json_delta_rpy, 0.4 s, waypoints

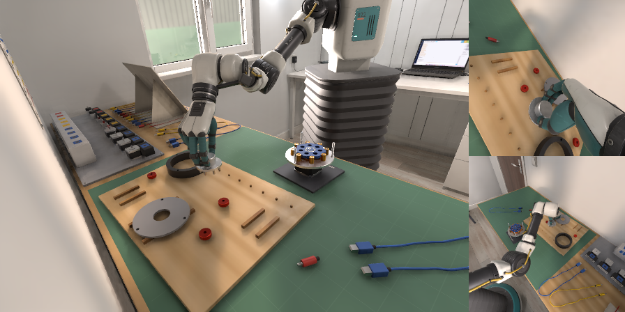R 564 -580 102, 0 0 -100, 94 -33 0, 31, tips 15 22 124, 24 68 125, 6 68 125, -10 43 56, -22 42 51. Base. Camera 1091 -485 387, -88 -5 -48, 0 100 -9

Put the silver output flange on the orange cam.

{"arm": {"position": {"x": -10.1, "y": 40.0, "z": 20.0}, "grip": 0.17, "thumb": {"thumb_x": 0.9, "thumb_y": 13.2, "thumb_z": -2.8}, "index": {"index_x": -1.0, "index_y": -7.5, "index_z": -1.8}, "middle": {"middle_x": -0.2, "middle_y": -5.9, "middle_z": -1.8}, "ring": {"ring_x": -0.1, "ring_y": 0.4, "ring_z": -0.2}, "little": {"little_x": 0.4, "little_y": 0.0, "little_z": -0.2}}, "base": {"forward": -0.4, "left": 0.1, "turn_left": 0.0}}
